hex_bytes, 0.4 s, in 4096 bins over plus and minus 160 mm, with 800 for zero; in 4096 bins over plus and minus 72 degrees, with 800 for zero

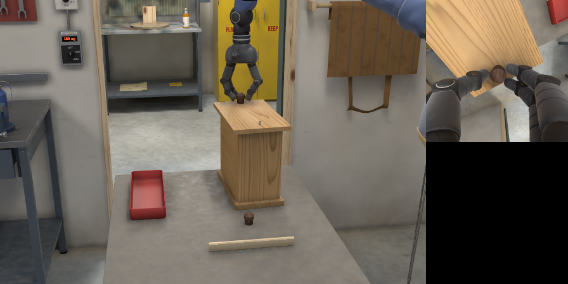R 93 493 1838, 1 100 -2, -92 1 39, 28, tips 0 -26 177, 15 25 178, -15 25 178. Base. Camera 797, 0 34 94, 100 1 0

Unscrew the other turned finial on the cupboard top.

7FE7FF8048028007F5DB48008408048007C48018007D6801800800800
